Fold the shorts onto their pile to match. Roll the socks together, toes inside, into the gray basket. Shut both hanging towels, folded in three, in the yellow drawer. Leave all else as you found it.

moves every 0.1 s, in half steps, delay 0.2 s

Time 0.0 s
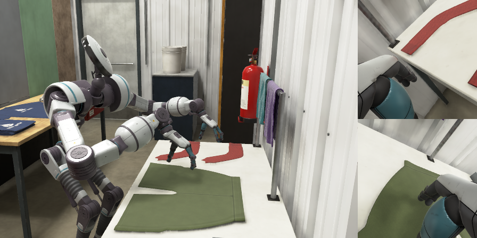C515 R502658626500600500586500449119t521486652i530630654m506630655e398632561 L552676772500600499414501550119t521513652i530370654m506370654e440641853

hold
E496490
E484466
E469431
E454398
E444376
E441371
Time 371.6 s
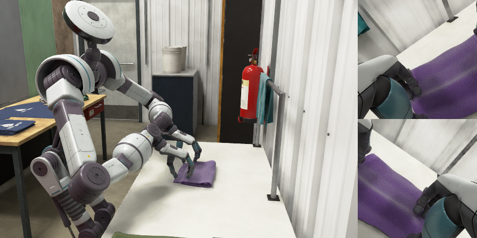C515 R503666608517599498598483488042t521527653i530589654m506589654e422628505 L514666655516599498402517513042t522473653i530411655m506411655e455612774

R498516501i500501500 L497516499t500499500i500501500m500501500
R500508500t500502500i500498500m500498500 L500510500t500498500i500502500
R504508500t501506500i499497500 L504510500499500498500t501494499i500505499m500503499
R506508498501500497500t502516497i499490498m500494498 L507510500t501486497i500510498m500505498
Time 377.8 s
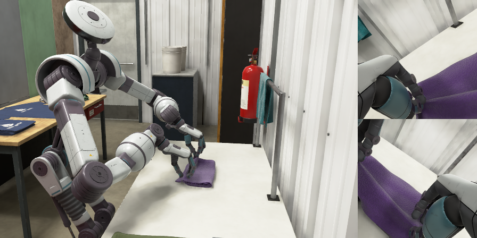C515 R507665608517598498598483488017t521539653i530576654m506577654e424628506 L523656653514599498402514512000t522445651i533435654m506435652e461607771

R496492500500500496500t500495500i500504500m500504500 L502496499
R496484500500500496500t500493500i500506500m500507500 L504492500
R496476500500500493500t500491500i500510500m500510500 L507486500
R494472502499500491500t500490500i500511500m500510500 L510482501
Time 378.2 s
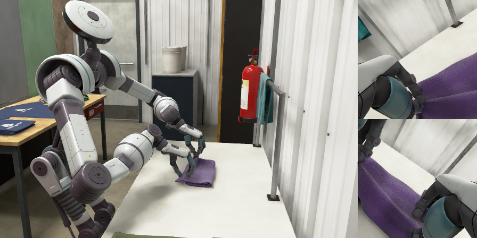C515 R506664608521598497597479488024t521536653i530580654m506580654e423628506 L523656653514599498402514512000t522445651i533435654m506435652e461607771

R491470501499500491500t500489500i500511500m500510500 L512480500
R491470501499500491500t500490500i500509500m500509500e502494496 L512482500
R493474500499500491500 L510484501
R496478500498500494500 L508486502
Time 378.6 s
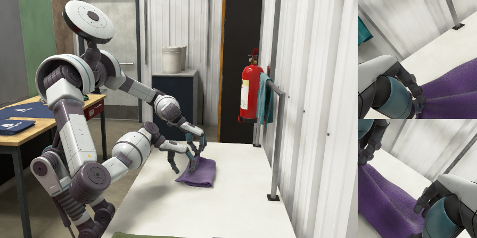C515 R505659608526596497596473488049t521524653i530593654m506593654e422628505 L525653653514599498402514512000t522445651i533435654m506435652e462606771

R496488500
R498494501499500498500 L502496499
hold
hold
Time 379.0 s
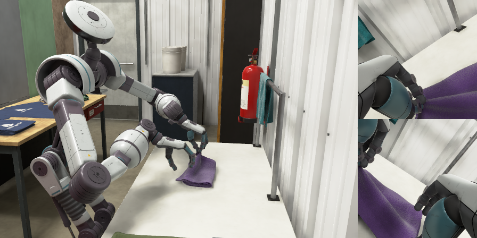C515 R504654609531595497594469488060t521518653i530598654m506598654e422627505 L526650653514599498402514512000t522445651i533435654m506435652e463605771

hold
L506492501
L512482500501500502500
L518472498502500503500e519482493
L522470498500500504500e522480490
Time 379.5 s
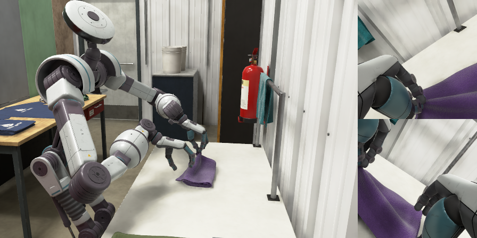C515 R504654609531595496594469488060t521518653i530598654m506598654e422627505 L527650653514599498402514512000t522445651i533435654m506435652e463605771

L525466498500500504500
L522468498500500504500
L519468497500500504500
L515478498
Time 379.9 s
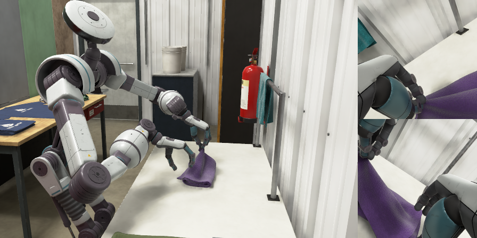C515 R504654608531595496594469488060t521518653i530598654m506598654e422628505 L531644653511599499401511513000t522445651i533435654m506435652e467602769

L511486498
hold
hold
hold
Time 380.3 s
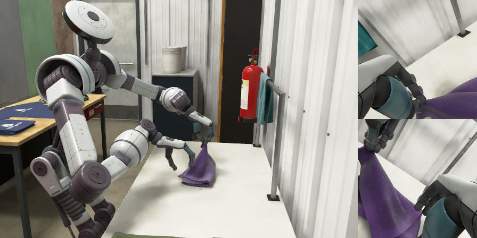C515 R504654608531595496594469488060t521518653i530598654m506598654e422627505 L534639652509600499401509513000t522445651i533435654m506435652e470600768

hold
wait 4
R483504511499500491500t500503500i500498500m500498500
R466508524497500481500t500506500i500494500m500494500
R451516538498500471500i500491500m500495500e469540522
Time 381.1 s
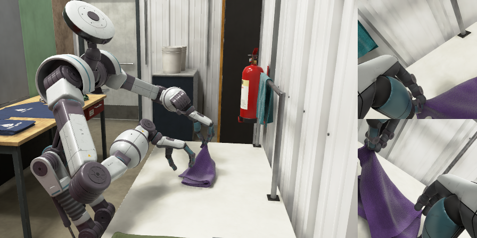C515 R504654609531595496594469488060t521518653i530598654m506598654e422627505 L534639652509600499401509513000t522445651i533435654m506435652e470600768

R453520545496500464500t500504500i500495500m500495500e466544529
R456528547496500460500t500503500i500496500m500495500e466546532
R466530543494500461500t500503500
R476532537496500467500t500503500m500497500
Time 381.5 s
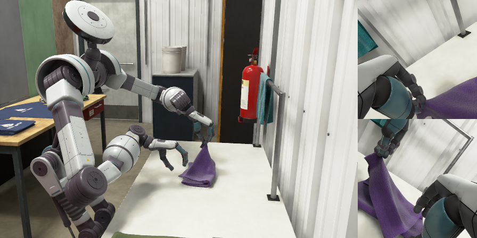C515 R497656615547588494587452489048t521523653i530590654m506593654e417634509 L534639652509600499401509513000t522445651i533435654m506435652e470600768

R485528529497498473500t500501500i500499500m500499500
R498530515499498484500t501507499i500495499m500497499
R510532505t500502500i500499500m500499500
R521526499t500503500i500498500m500499500e508498502
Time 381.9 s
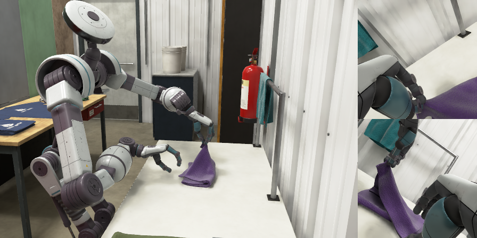C515 R493661622567574492574433491042t521526653i530588654m506588654e411642515 L534639652509600499401509513000t522445651i533435654m506435652e470600768

R524516497t499498501i500502501m500501501
R527504497499500503500
R527498497500500507500t500499500
R527494497501500513500
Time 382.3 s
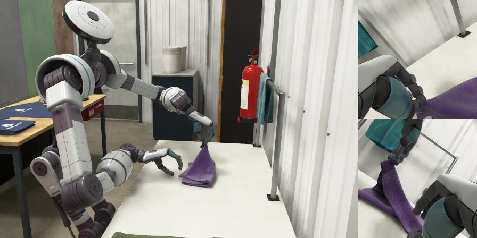C515 R496666622569572492572431491037t522529653i530586654m506587654e412642516 L534639652509600499401509513000t522445651i533435654m506435652e470600768

R526490495503500519500t500502500i500497500m500498500
R526488495505500526500t500503499i500497499m500498499e531484499
R524488497504500528500t501509499i500494499m500497499e535482499
R522490498502500529500t500502500i500497500m500497500
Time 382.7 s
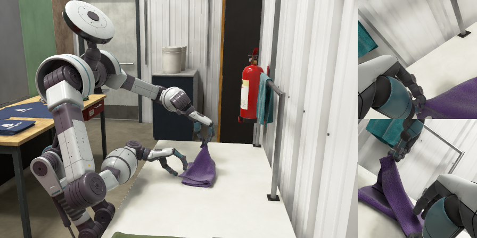C515 R501666622562578493577437490038t521529653i530587655m506587655e415641516 L534639652509600499401509513000t522445651i533435654m506435652e470600768

R518494498503500527500t500502501i500497501m500496501
R513496499502500522500t499501501i500496501m500496501
R511496498502500518500t500503500i500495500m500495500
R507498500502500511500t500505500i500494500m500494500
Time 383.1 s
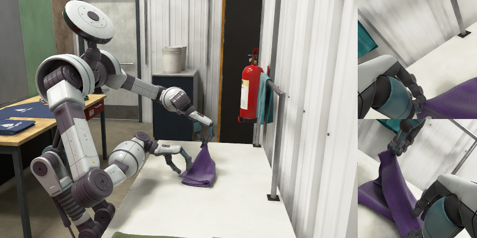C515 R505664621546589494588454489029t522533653i530582655m506584655e421638516 L534639652509600499401509513000t522445651i533435654m506435652e470600768

R504500500502500506500t500505500i500495500m500494500
Rt500504500i500495500m500494500
R500500500499500498500t500504500i500495499m500494499
R498502501499500491500t500505500i500493500m500494500
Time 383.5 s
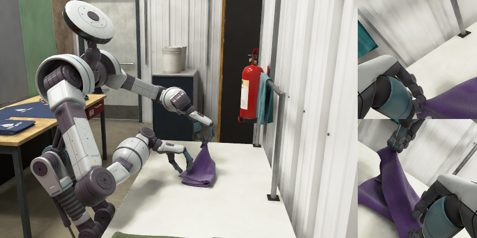C515 R506664621538592496592462489018t522538653i530575655m506577655e424637516 L534639652509600499401509513000t522445651i533435654m506435652e470600768

R498502501498500489500i500494500m500495500
Rt499505500i500494500m500495500
R500500500501500497500t499505500i500493499m500494500
Rt500505500i500494499m500494500
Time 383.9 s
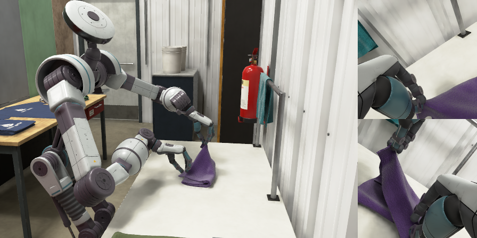C515 R506664621541591495590458489005t522543653i530568655m506569655e423638516 L534639652509600499401509513000t522445651i533435654m506435652e470600768

Rt500505500m500494500
Rt500506499
Rt500503499i500500499m500502499
Ri500501499
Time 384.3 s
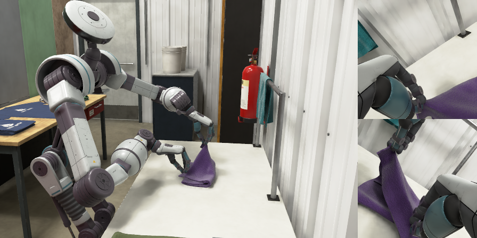C515 R506664621542590495590457489000t521547654i530563655m506562655e422638516 L534639652509600499401509513000t522445651i533435654m506435652e470600768

Ri500500499
Rt501505499i500497499m500500499
R498498501499500498500t501504499i500498499m500501500
R496492500500500496500t500495500i500506500m500508501e503496498
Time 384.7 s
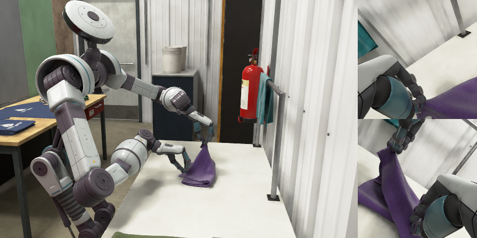C515 R506664621543590495590457489000t521549653i530565655m506564654e422638516 L534639652509600499401509513000t522445651i533435654m506435652e470600768

R494488502498500494500t500482501i500516501m500515501
R500488500499500491500t500475501i500519501m500518500
R504492500499500491500t500482500i500518500m500515500
R511490498498500489500m500512500
